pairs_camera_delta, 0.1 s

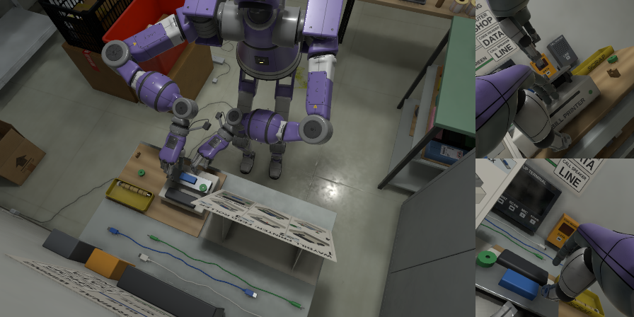R -213 47 1047, -7 71 70, -42 61 -67, 22, tips 15 21 125, 15 73 126, 6 43 74, -10 40 66. L -136 27 1156, -31 74 60, 61 -33 72, 60, tips 15 -10 124, 24 -85 125, 7 -84 125, -10 -40 66. Base. Camera 1086, -6 -45 -89

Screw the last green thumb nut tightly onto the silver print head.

R: position x=-32 y=-12 z=+10 rotation rx=-2.5 ry=-4.4 rz=-7.7 grip=-1 thumb thumb_x=+0 thumb_y=+0 thumb_z=+0 index index_x=+0 index_y=+0 index_z=+0 middle middle_x=+0 middle_y=+0 middle_z=+0 ring ring_x=+0 ring_y=+0 ring_z=+0 | L: position x=+0 y=+0 z=+1 rotation rx=+0.1 ry=+0.1 rz=-0.1 grip=-1 thumb thumb_x=+0 thumb_y=+0 thumb_z=+0 index index_x=+0 index_y=+0 index_z=+0 middle middle_x=+0 middle_y=+1 middle_z=+0 ring ring_x=+0 ring_y=+0 ring_z=+0 | base forward=+0 left=+0 turn_left=+0.0
